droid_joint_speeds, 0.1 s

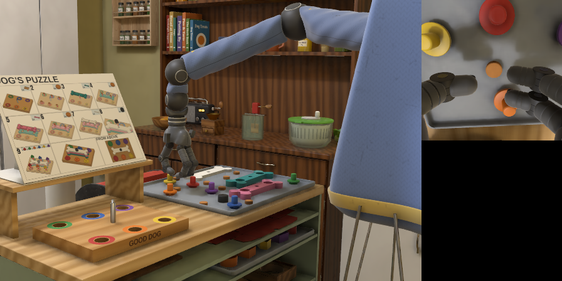R joints 103 29 -124 82 -64 14 -27, 890 -242 935, 0 0 -100, -99 16 0, 32, tips 0 -28 158, 15 26 160, -15 27 160. Torso joints 767. Base. Camera -245 1116 1338, 58 -80 -15, -81 -59 1

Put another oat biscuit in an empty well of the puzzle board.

[-0.05, -0.01, 0.00, -0.02, 0.03, -0.03, 0.01, 0.79, 0.000, 0.000, 0.000, 0.000, 0.000, 0.000, 0.000, 0.000, 0.000, -0.002, 0.000, 0.000, 0.00]
